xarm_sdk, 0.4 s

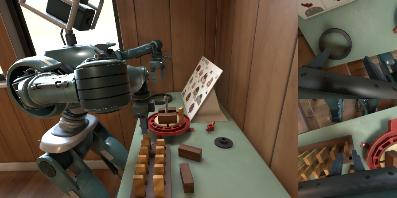R 298 -55 123, 1 0 -100, -14 99 0, 26. L 258 450 169, 1 -1 -100, -35 -94 1, 91. Base. Camera 487 -607 480, -26 89 -38, 97 24 -10
right.set_servo_cartesian([298.5, -55.3, 122.7, -179.7, 0.3, -171.8])
right.set_gripper_position(201)
left.set_servo_cartesian([257.6, 450.1, 168.8, 179.7, -0.8, -20.4])
left.set_gripper_position(705)
base.move(0.0, 0.0, 0.0)

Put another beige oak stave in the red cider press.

right.set_servo_cartesian([299.5, -56.2, 102.5, -179.7, 0.2, -171.2])
left.set_servo_cartesian([257.7, 450.1, 168.8, 179.7, -0.8, -20.4])
base.move(-0.2, 0.1, 0.0)
